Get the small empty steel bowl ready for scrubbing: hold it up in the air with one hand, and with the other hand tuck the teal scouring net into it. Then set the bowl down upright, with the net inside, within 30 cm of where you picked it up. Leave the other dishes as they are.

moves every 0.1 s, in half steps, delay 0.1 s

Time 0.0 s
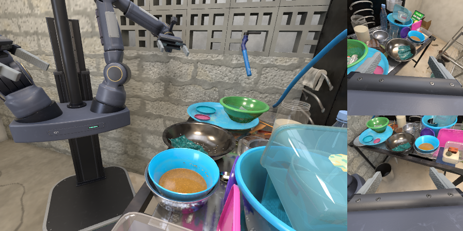C522 R417519355584553515515505401110e321456400 L501509454526540412407487467110e423452474

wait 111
R513506504499498501460 L507506490504504496460
R530512508497496506460 L516512479509508492460
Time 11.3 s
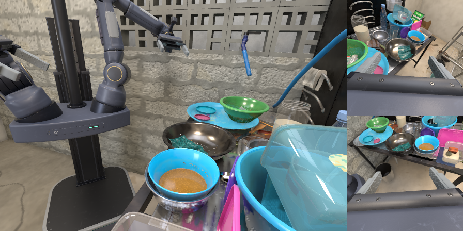C522 R417519355584553515515505401110e322455399 L501509454526540412407487467110e423452475

R551520512496494510460 L529522464514514486460
R562526515496494513500 L536528454519518482460
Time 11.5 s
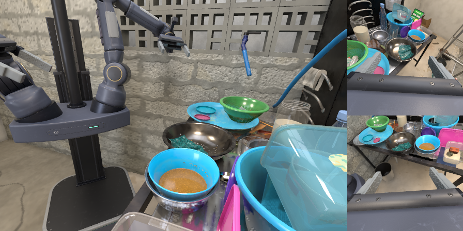C522 R421521356582555516516504401110e325455397 L504510451524543413405492470096e425452476

R572532517496492513461 L540534447523520481460
R572532517494492514500 L543536447524520479460
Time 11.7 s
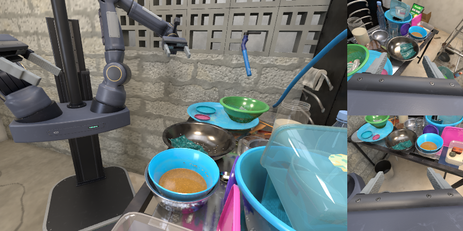C522 R428524357579559517519503402085e330455393 L508513446521548415403500476070e429452477

R573534518494490514500 L545538446523520478462
R573532518493490513500 L546536447522520479500
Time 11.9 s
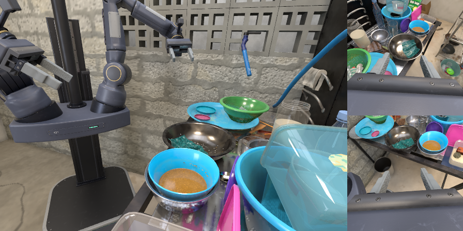C522 R435527359575563518522502402068e337456390 L512518440518554418402509484070e433452478

R572534517493492513500 L546540447523520478500
R570534515493492513500 L546540447523520478500
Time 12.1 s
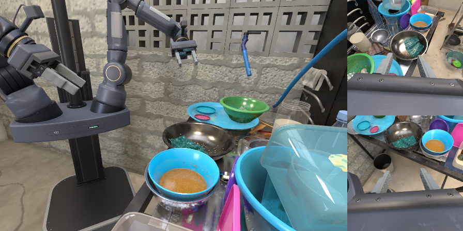C522 R443531361571567520526501403068e344457387 L517522434516559421402517493042e439452478

R570534515494492514500 L546542447523520478500
R572534517494492514500 L549542447523520478500
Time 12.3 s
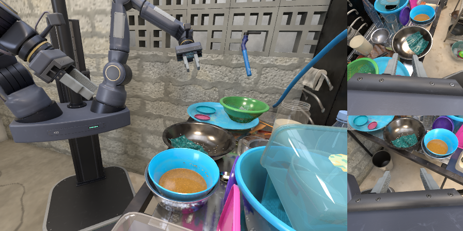C522 R451535363567571520528500404068e353458385 L522526429515564425403525502032e445453478

R570534518496492513500 L549542447522520479500
R570536518494492511500 L549544444522520479500
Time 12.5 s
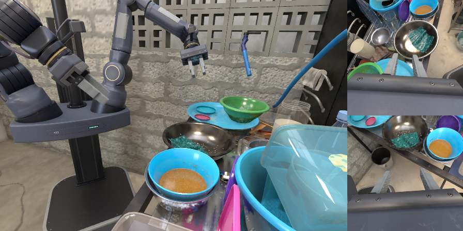C522 R458538364563575520531500405068e361460384 L528531423515569429406532511032e452454477

R570536515494492511500 L552546444523520478500
R570536515493492513500 L552546444523520478500
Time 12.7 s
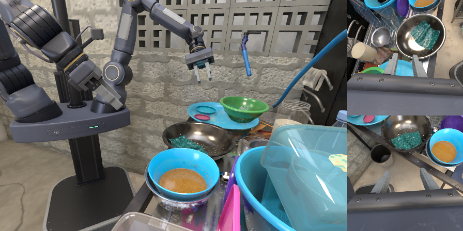C522 R466542366559578521534500406068e370463384 L533536417515573434409537521032e460456475

R569534514494492514500 L552544444523520478500
R569534514496492513500 L553546443523520478500
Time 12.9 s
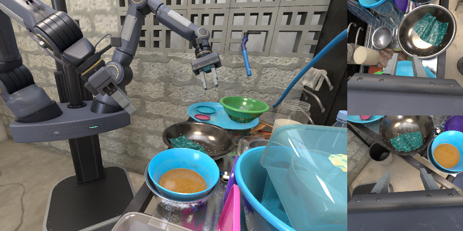C522 R473546368554581521537499407068e379466385 L539540412516577439414542531032e467459473

R570536515494492511500 L555548442523520478500
R570538515493492513500 L556548440523520478500
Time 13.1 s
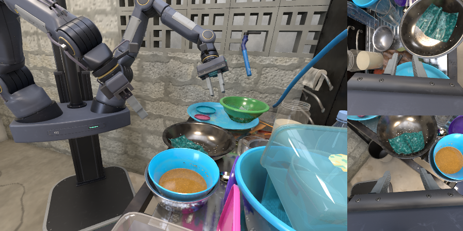C522 R481550369550584521540500408068e388471386 L545545406518581444420545540032e474462468

R569536517493492513500 L556548440523520478500
R569536514494492511500 L558548442523520478500
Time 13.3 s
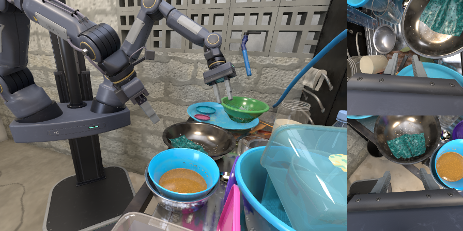C522 R488554370545587520542499409068e396477388 L551551399520584450427547550032e481466463

R566536514496492510500 L556546443522520479500
R561534511496492510500 L552542444520518481500
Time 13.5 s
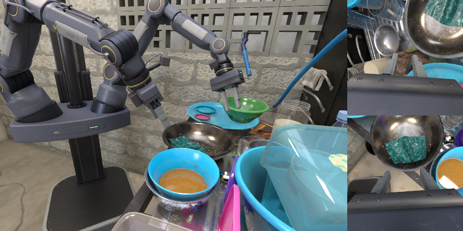C522 R496558372541589520545499411068e404485389 L557556393523586455435548559032e487470456

R549526511496494510500 L543536453517514483500
R538518508496496507500 L530526465512510486500
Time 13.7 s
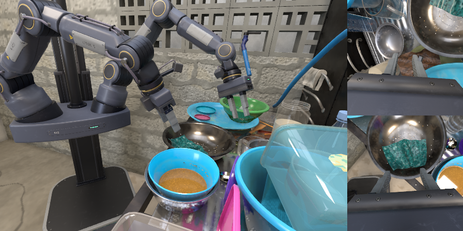C522 R502562373536591520548500412068e410493390 L563561387526588460442547566032e490475449

R518506505 L514510483506506492500
L504502496
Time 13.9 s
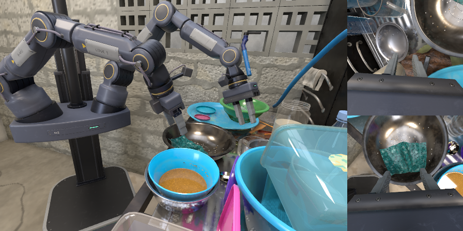C522 R506563374534592519549500413068e413497391 L566563384528588462446547570032e492476447

R497496500
hold
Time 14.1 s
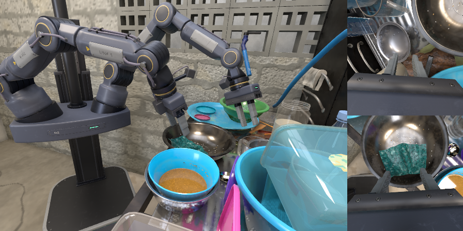C522 R506564374534592519549500413068e413497391 L566563384528588463447547570032e492477447

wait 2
R496498501 L496496501
L494494503
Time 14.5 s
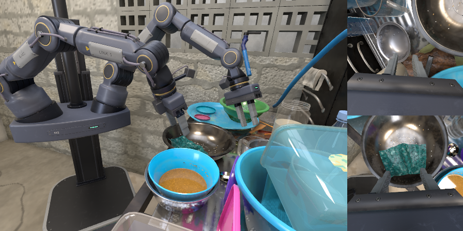C522 R506564374534592519549500413068e413497391 L566563384528588463447547570032e492477447

R496496501
hold
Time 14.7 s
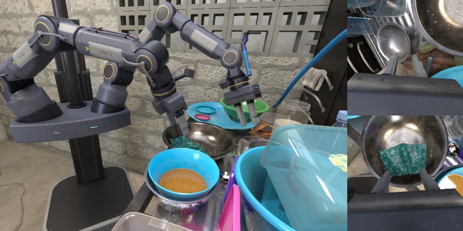C522 R506563374534592519549500413068e413497391 L566563384528588463447547570032e491476447

hold
hold
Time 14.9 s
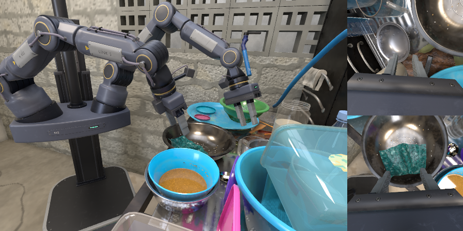C522 R506563374534592519549500413068e413497391 L566563384528588463447547570032e491476447

R501512504 L499510499
R508528509 L501526496e517518495
R515546513 L504542490e524528491
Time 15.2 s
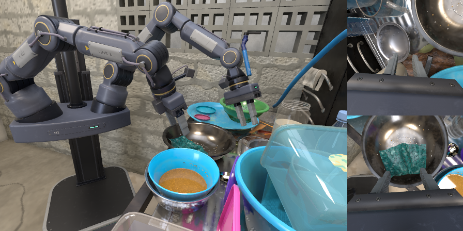C522 R506565374534592519549500413068e414498391 L566564384528588463447547570032e493477446

R521556516 L509550489
R521560516 L507552485
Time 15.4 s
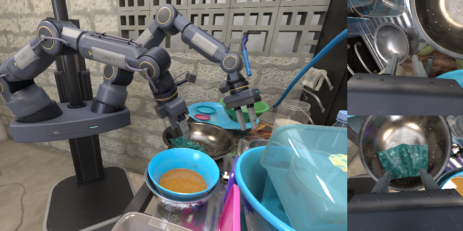C522 R508570376534592519549500413068e416503391 L567569383528588463447547570032e495481445

R520558514 L510548485
R517550512 L510540485
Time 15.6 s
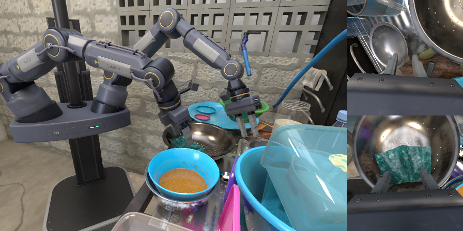C522 R511577377534592519549500413068e418508392 L568575381528588463447547570032e497484443

R514544512 L509534486
R510530507 L506524489
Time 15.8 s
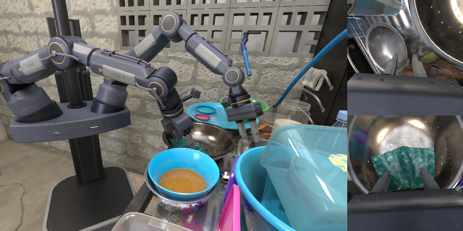C522 R513582378534592519549500413068e420513392 L569579379528588463447547570032e499487441

R506518506 L503516494
R500506503
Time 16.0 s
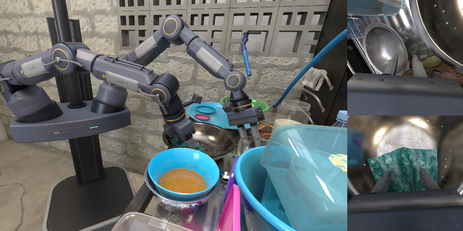C522 R514585379534592519549500413068e421515392 L570582378528588463447547570032e500489440

R497502503
hold
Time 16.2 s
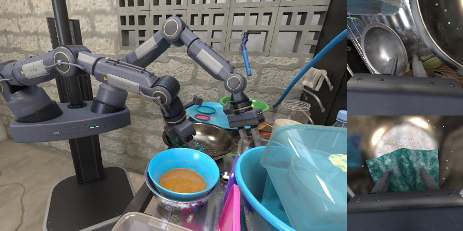C522 R514586379534592519549500413068e421515392 L570583378528588463447547570032e500489440

hold
R497498500500500500460 L497498500500500500468
R497498500500500500460
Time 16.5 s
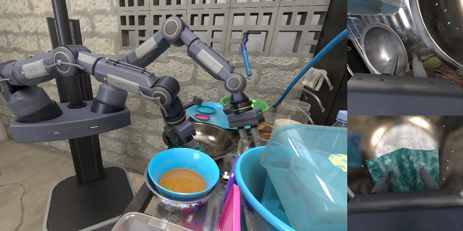C522 R514586379534592519549500413068e421516392 L570583378528588462447547570032e500489440

R496498501500500500460
hold
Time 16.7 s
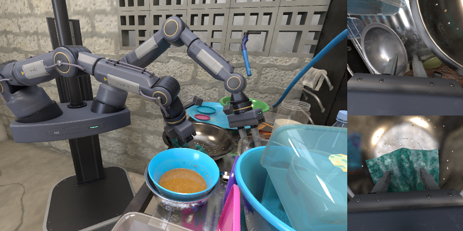C522 R514586379534592519549500413061e421516392 L570583378528588463447547570028e500489440

R497496503500500500460
R499498501500500500461
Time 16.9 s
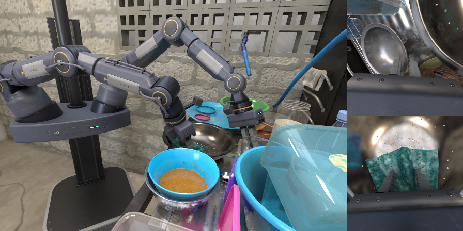C522 R514586379534592519549500413032e421516392 L570582378528588462447547570007e500489440

R497498500 L499498501
hold
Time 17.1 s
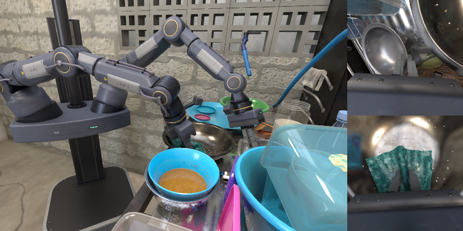C522 R514586379534592519549500413005e421516392 L570582378528588462447547570006e500489440

hold
hold
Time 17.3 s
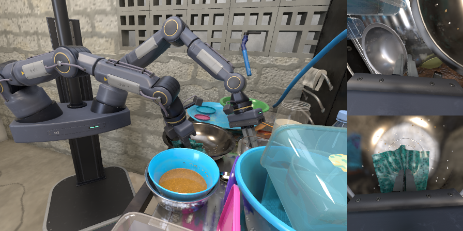C522 R514586379534592519549500413004e421516392 L570582378528588462447547570006e500489440

R497496503 L497498503
R496482501 L496492507501500501500
R496464501 L494484514503502503500
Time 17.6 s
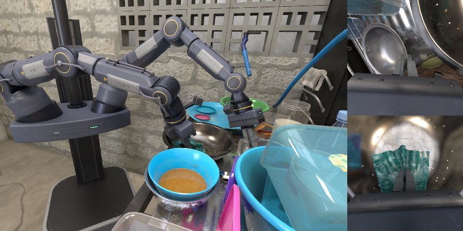C522 R514585379534592519549500413004e421515392 L570582378528588462447547570006e500489441

R496438501 L488470525503504503500
R496418501 L481458535500508500500
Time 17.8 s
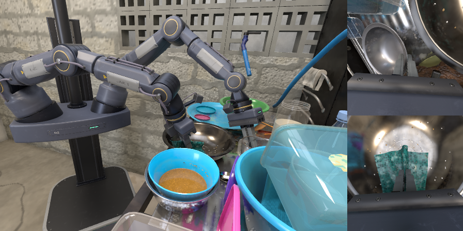C522 R514581379534592519549500413004e420513393 L570581380527589463447546571006e499487442

R494396503500498500500 L468442545499514499500
R490388504500496500500 L458432549499518499500
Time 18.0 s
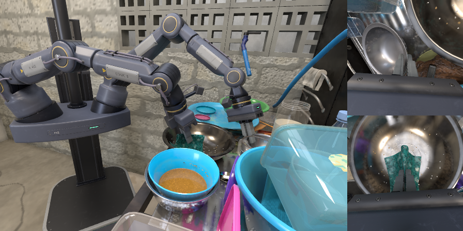C522 R514572379534592519549500413004e419510393 L568576384526589462449546573006e497482447

R487386504501494499500 L444426543499524499500
R484392504501494499500 L433432534499530499500
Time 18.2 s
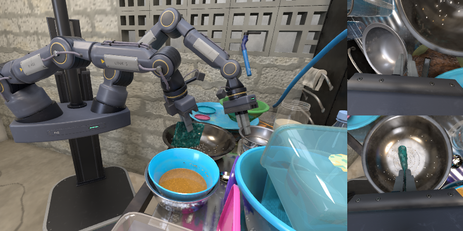C522 R513560379534592519550500413004e419508393 L563569389524589460454546576006e493476454

R477394505501494499500 L413444525500534500500
R467392507500492500500e493490498 L396458519499534501500
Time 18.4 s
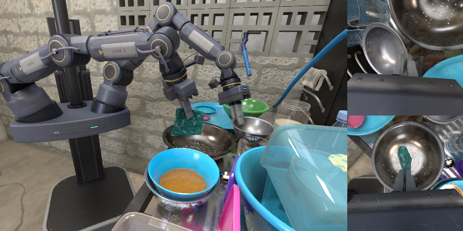C522 R512549380534592521552500415004e419509392 L556563392520588457464547581006e488471459

R457400508500492500500e473440504 L389472515499532501500
R449416510501492499500e453398509 L395480512500530500500
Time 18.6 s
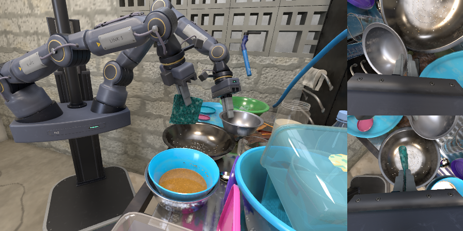C522 R509538380534592521554500416004e417504392 L545559393514588455473547584006e483466464

R442432515501492499500 L398484510500528500500
R442452512500492500500 L394482508500530500500
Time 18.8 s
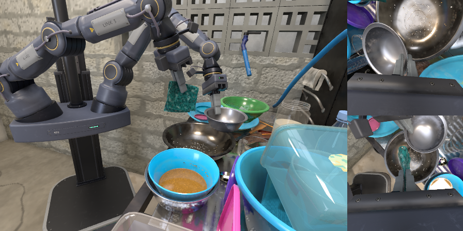C522 R504531381534591523556500417004e410491394 L535558395510588454482547587006e478464467

R449470510500494500500 L385480508500532500500
R466486508 L377476508500534500500
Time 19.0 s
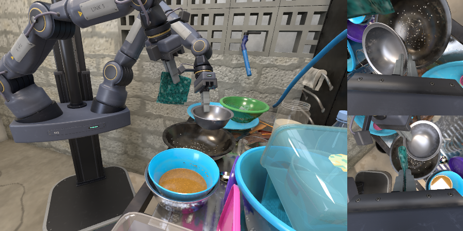C522 R499526382533591524558500419004e405483395 L524556395505588453492547588006e472461470

L380476505499532501500
R496500501 L398480504500528503500
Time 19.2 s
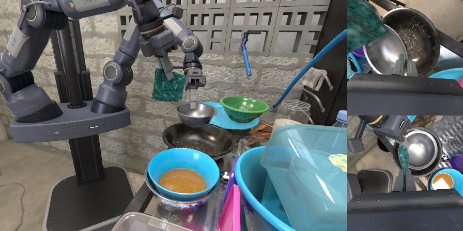C522 R496525383533591524559500419004e403481395 L511554396500588453502547588006e466458472

L421484501501522501500
L455490499500512500500
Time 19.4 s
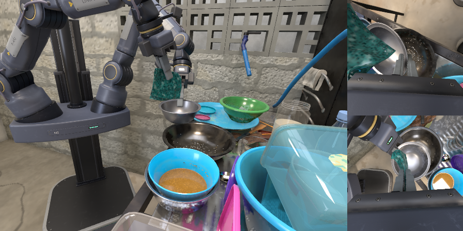C522 R496525383533591524559500419004e403481395 L502552396494588453510547588006e462457474

hold
L497498500
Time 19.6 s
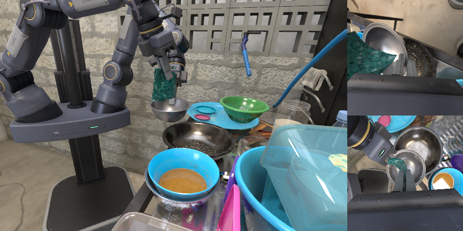C522 R496525383533591524559500419004e403481395 L498551396493588454513547587006e461456474

hold
hold
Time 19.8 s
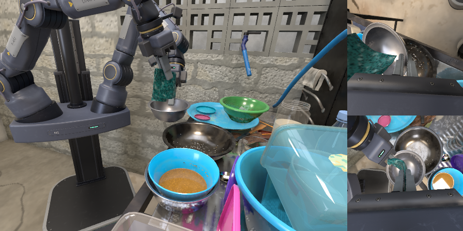C522 R496525383533591524559500419004e403481395 L498551396493588454513547587006e461457474

hold
hold
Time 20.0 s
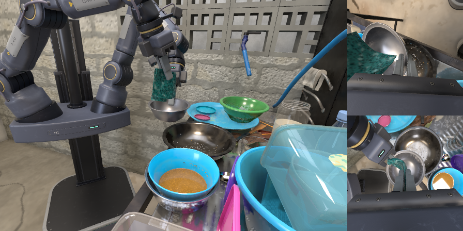C522 R496525383533591524559500419004e403481395 L498551396493588454513547587006e461456474

hold
hold
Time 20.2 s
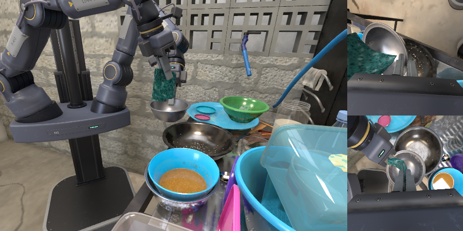C522 R496525383533591524559500419004e403481395 L498551396493588454513547587006e461456474

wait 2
R501508501
R507518502
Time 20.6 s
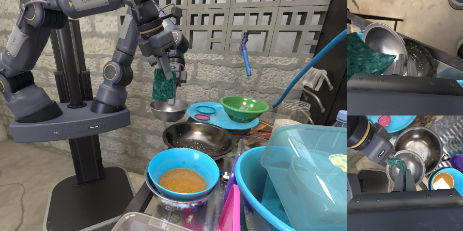C522 R496526383533591524559500419004e403481395 L498551396493588454513547587006e461456474

R510536502
R510550502
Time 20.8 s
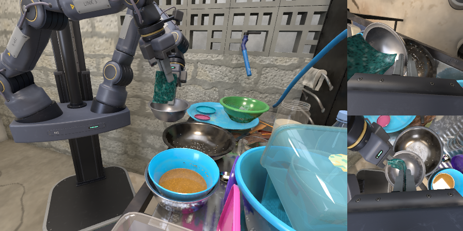C522 R498529383533591524559500419004e405482395 L498551396493588454513547587006e461457474

R504562501
R501564501
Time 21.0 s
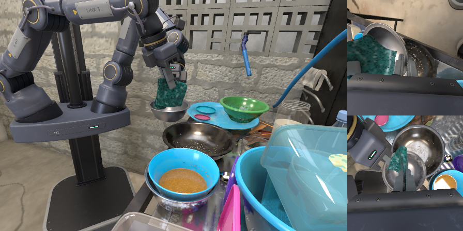C522 R499536383533591524559500419004e405483395 L498551396493588454513547587006e461457474

R497564503
R494560503
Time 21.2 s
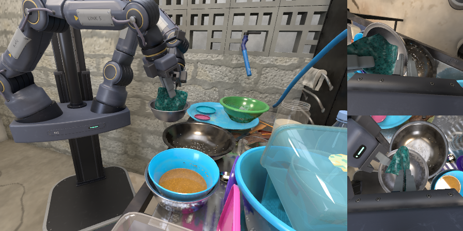C522 R499543383533591524559500419004e405484395 L498551396493588454513547587006e461457474

R493552501
R493544501
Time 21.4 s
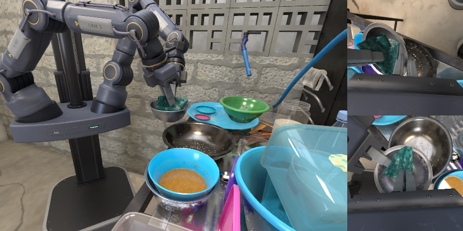C522 R498548383533591524559500419004e405484395 L498551396493588454513547587006e461457474

R493534501
R496522501
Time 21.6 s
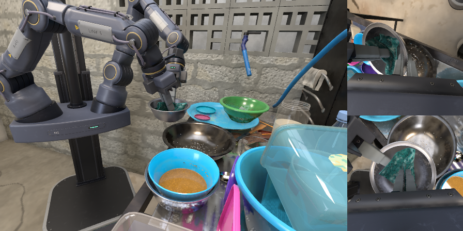C522 R498552383533591524559500419004e405484394 L498551396493588454513547587006e461457474

R497510500
hold
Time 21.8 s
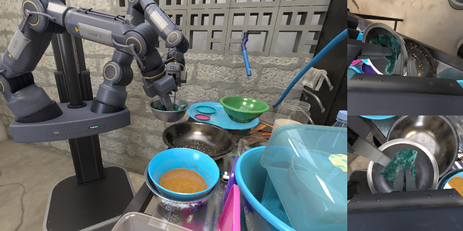C522 R498554383533591524559500419004e406484394 L498551396493588454513547587006e461457474

hold
hold
R496498501500500500530
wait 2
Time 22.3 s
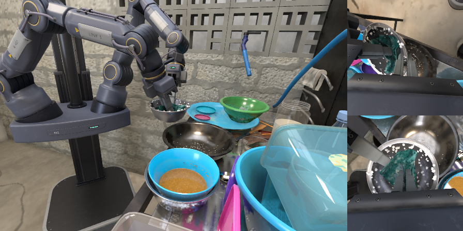C522 R498554383533591524559500419004e405484394 L498551396493588454513547587006e461457474

R499500501
hold
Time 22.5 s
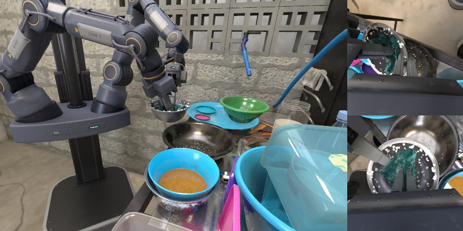C522 R498554383533591524559500419020e406484394 L498551396493588454513547587006e461457474

hold
R497494500
